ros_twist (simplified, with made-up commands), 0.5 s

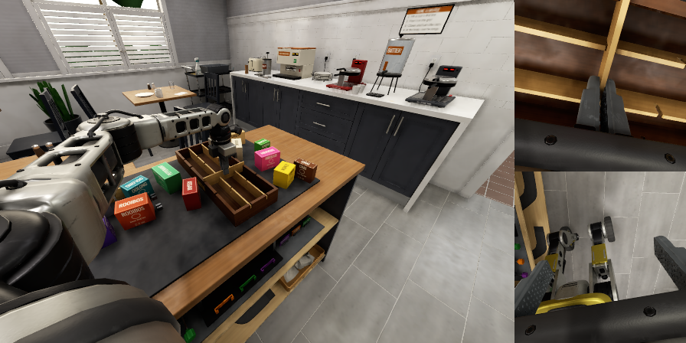R 291 -179 266, 0 0 -100, 0 -100 0, 110. L 500 476 74, 0 0 -100, -26 -96 0, 4. Base. Head 35 35. Camera 111 51 471, 66 47 -58, 58 -81 0

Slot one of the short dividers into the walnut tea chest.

right_twist: {linear: {x: 0.000, y: 0.000, z: 0.000}, angular: {x: 0.00, y: 0.00, z: 0.00}}
right_gripper: {position: 0.110}
left_twist: {linear: {x: 0.000, y: -0.001, z: -0.023}, angular: {x: 0.00, y: 0.00, z: 0.00}}
left_gripper: {position: 0.002}
cmd_vel: {linear: {x: 0.000, y: 0.000}, angular: {z: 0.000}}
head: {pan: 0.00, tilt: 0.00}
